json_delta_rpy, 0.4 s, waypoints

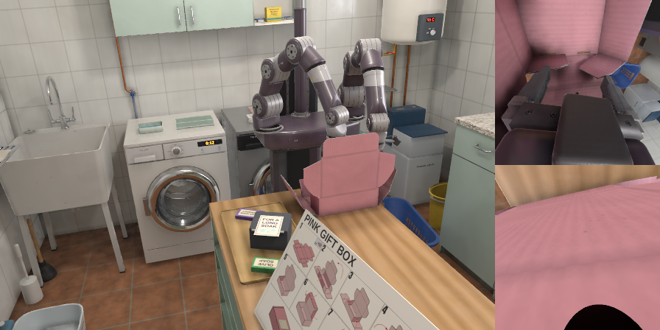R 406 -35 121, 1 0 -100, 0 -100 0, 59. L 387 115 91, -20 4 -98, -96 17 20, 94. Base. Camera 1630 -613 746, -90 19 -39, 23 97 -6

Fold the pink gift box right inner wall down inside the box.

{"right": {"position": {"x": -6.8, "y": -99.9, "z": 37.3}, "rotation": {"roll": -0.2, "pitch": 0.3, "yaw": 0.0}, "grip": 0.01}, "left": {"position": {"x": -3.6, "y": -1.2, "z": -6.8}, "rotation": {"roll": 0.1, "pitch": 2.0, "yaw": -0.5}}, "base": {"forward": 0.1, "left": 0.0, "turn_left": 0.0}}
